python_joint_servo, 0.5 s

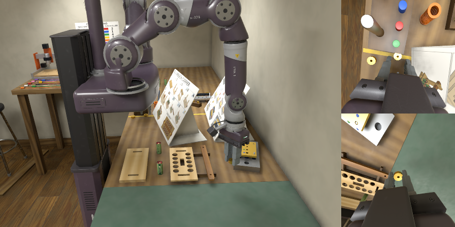R joints 1 51 23 102 3 4 -39, 402 -195 970, 0 0 -100, 57 -82 0, 24. L joints 93 32 86 70 -3 -25 0, 50 465 897, 0 30 -95, 100 0 0, 38. Torso joints 929. Base. Camera 188 -994 1488, 0 92 -39, 100 -2 -3
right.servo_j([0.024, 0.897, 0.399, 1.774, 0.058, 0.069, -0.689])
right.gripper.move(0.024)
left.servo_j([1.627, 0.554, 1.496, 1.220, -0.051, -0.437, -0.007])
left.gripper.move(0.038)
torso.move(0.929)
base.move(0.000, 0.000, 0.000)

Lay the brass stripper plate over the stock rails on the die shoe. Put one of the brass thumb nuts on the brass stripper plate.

right.servo_j([0.024, 0.897, 0.399, 1.774, 0.059, 0.069, -0.690])
right.gripper.move(0.013)
left.servo_j([1.630, 0.604, 1.485, 1.177, -0.052, -0.433, -0.009])
